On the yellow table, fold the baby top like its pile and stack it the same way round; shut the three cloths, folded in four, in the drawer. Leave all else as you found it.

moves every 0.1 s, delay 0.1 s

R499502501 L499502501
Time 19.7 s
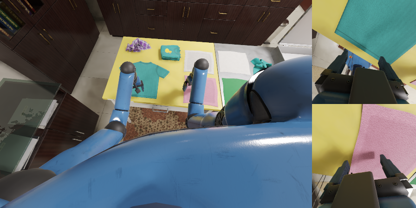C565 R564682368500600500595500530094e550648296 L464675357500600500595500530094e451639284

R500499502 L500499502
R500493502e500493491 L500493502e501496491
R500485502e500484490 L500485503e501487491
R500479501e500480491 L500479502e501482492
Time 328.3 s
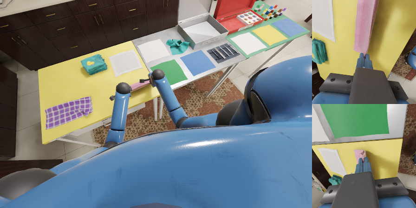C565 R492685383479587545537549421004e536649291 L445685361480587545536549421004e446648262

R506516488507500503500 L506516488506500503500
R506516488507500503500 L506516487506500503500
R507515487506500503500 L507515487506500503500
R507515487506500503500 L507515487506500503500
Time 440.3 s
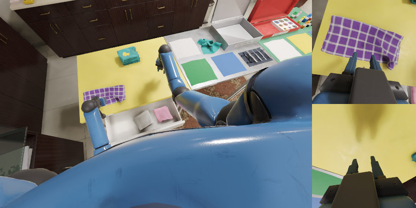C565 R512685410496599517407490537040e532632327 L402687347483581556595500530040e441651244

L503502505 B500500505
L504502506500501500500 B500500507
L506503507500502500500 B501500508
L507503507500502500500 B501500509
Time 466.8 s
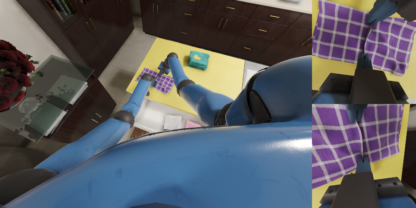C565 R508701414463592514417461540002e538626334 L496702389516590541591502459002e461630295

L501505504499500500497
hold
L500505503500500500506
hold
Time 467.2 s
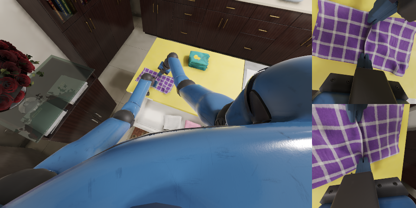C565 R508701415463592514417461540002e538626334 L496702389516590540591502459003e461629296

hold
hold
hold
hold
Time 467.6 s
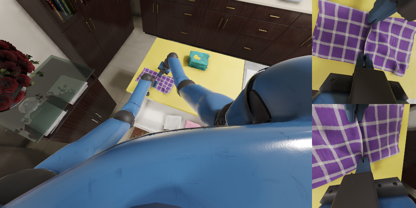C565 R508701415463592514417461540002e538626334 L496702389516590541591502459008e461630295

L501505504499500500507
hold
L500505503500500500507
hold
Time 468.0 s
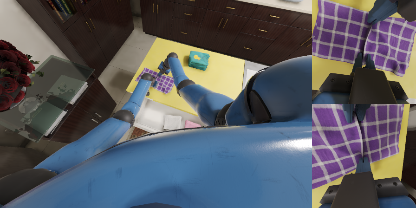C565 R508701415463592514417461540002e538626334 L496702389516590540591502459021e461629296

L500505504500500500508
hold
L501505503499500500507
hold
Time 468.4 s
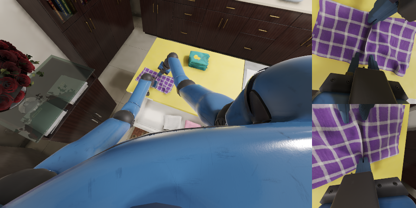C565 R508701415463592514417461540002e538626334 L495702389516590541591502459035e461630295

L501505503500500500506
hold
hold
hold
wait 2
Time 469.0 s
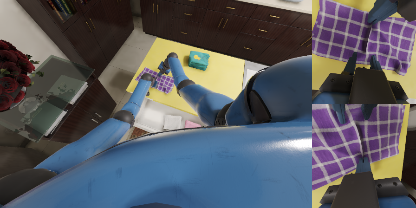C565 R508701414463592514417461540002e538626334 L496702389516590541591502459042e461630295

L500501503499500501500
L500497502498500501500
L500493502497500501500
L500493502
hold
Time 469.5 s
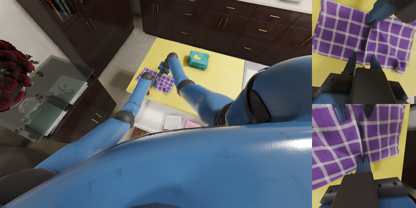C565 R508701414463592514417461540002e538626334 L495699388515591538591502459042e461630295

L500502503
hold
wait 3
L501503503
L501502503
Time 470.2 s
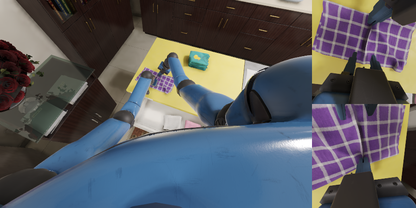C565 R508701414463592514417461540002e538626334 L495698388515591538591502459042e461630295

hold
hold
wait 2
R497504504 L499503503 B501501498
R496504504500499500500 L498503503499499500500 B501502495
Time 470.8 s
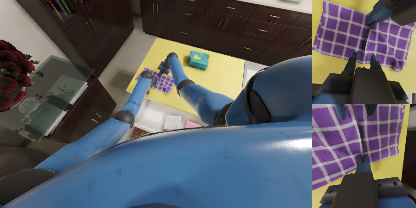C565 R508701414463592514417461540002e538626334 L495697388515591538591502459042e461630295

R494505504 L497504502 B502503493
R492505505500498500500 L495503502500498500500 B502504491
R491504504500497500500 L494503501500498500500 B503505489
R489504504500497500500 L494503501500498500500 B504506487
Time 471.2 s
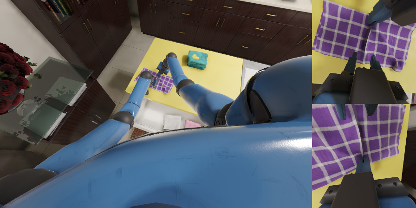C565 R505701414463592513416461537002e537626335 L493697387514591538592502461042e460631294

R488504504500497500500 L493503500500497500500 B504507485
R487504504500497500500 L491503500500496500500 B504507483
R486505503500497500500 L490504499500496500500 B505508481
R485505502500496500500 L490503499500496500500 B506509480
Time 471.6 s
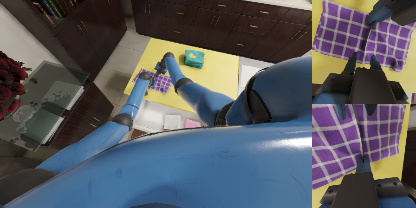C565 R501701413463592512414461533002e535625335 L490697386512591539594502466042e459633291

R484505503500496500500 L490503498500496500500 B506509479
R483505503500496500500 L490503498500496500500 B506509478
R484505503500496501500 L490503498500496500500 B506510478
R484505502500495501500 L489503497499496500500 B506510477
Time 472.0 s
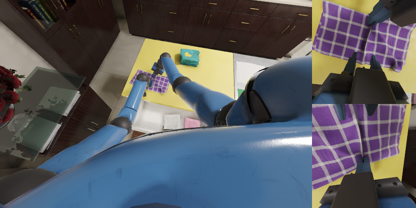C565 R494701412462592510412461528002e532623337 L485697384510591540596502472042e457635288

R483505501500495500500 L489503497499496500500 B506510477
R483505502499496500500 L489503497500496500500 B506510477
R483506502499496500500 L489503497500496500500 B506510477
R483506501500496500500 L490502497500495500500 B507510477
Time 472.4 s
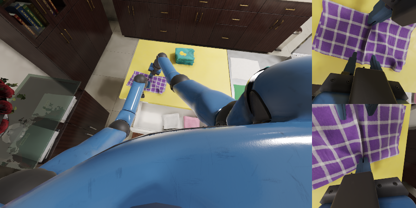C565 R488701410461592507411461522002e528621338 L480697382507592540597502478042e455638285

R484508500499496500500 L491503497500496500500 B507509478
R485508500499496500500 L491504497500496500500 B506509479
R486508501499496500500 L491503497500496500500 B505508480
R487509500499496500500 L492503496500497500500 B505508481
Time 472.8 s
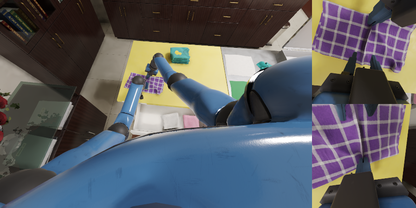C565 R482701408461592505410461517002e525619338 L476698379505591540599502484042e454640282

R487508501499497500500 L493502497500497500500 B504507483
R489510500499497500500 L493502498499497500500 B504507485
R490510501499497500500 L494503498499497500500 B503506487
R491510501 L496503499500498500500 B503505489
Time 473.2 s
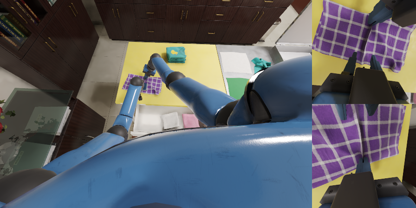C565 R477701406461592503409461512002e523617339 L473697377503592540599502489042e453641280

R492510502499499499500 L497503500 B502504491
R495510502 L498502500500499500500 B502503493
R496509503498499500500 B501502496
L499502501
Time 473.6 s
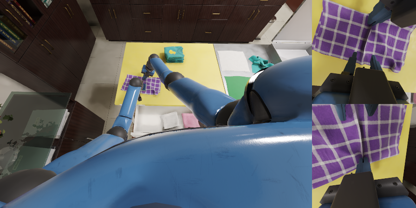C565 R475701405461592503408461511002e522617339 L471697376502592540600502491042e452642278

hold
R498510505 L500503502
hold
hold
